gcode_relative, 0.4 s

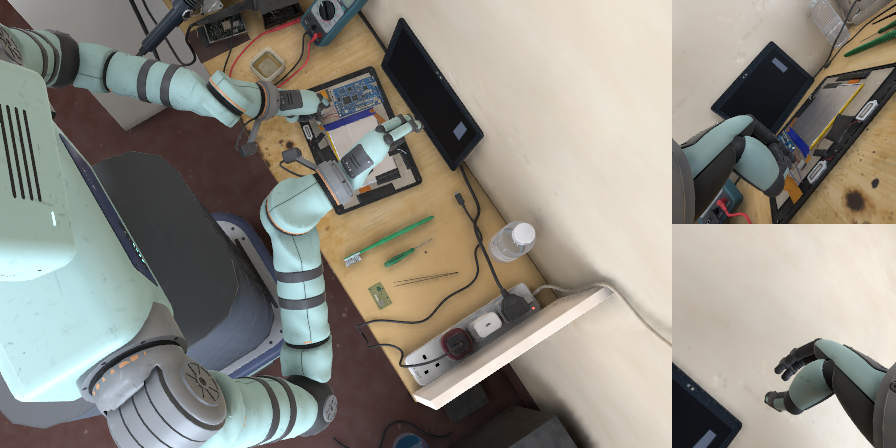R 485 -68 262, 85 0 -53, 53 0 85, 25, tips 12 21 104, 20 58 106, 5 58 105. L 428 95 29, 28 -9 -95, -90 31 -30, 0, tips 18 -37 68, 14 -40 105, 5 -37 62. Base. Camera 226 -293 1242, 10 16 -98, 85 -53 0

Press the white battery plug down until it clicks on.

T1 G91 G1 X0.3 Y-0.2 Z-0.1 A0.0 B0.0 C0.0 S24.9
T2 G91 G1 X-0.7 Y-0.3 Z-9.7 A-0.6 B-1.5 C-0.8 S0.0
